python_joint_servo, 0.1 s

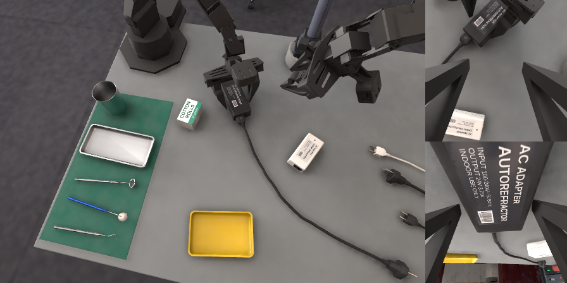R joints 75 0 136 -45 27 79, 215 -155 832, 41 28 -87, -56 83 0, 66. L joints 67 20 77 19 61 136, 211 -46 975, -12 -46 -88, -96 26 -1, 49. Camera 565 -109 1427, -34 -13 -93, -27 96 -3
right.servo_j([1.301, 0.007, 2.380, -0.792, 0.467, 1.373])
right.gripper.move(0.066)
left.servo_j([1.176, 0.349, 1.339, 0.338, 1.069, 2.371])
left.gripper.move(0.049)

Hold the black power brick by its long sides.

right.servo_j([1.301, 0.037, 2.386, -0.843, 0.442, 1.426])
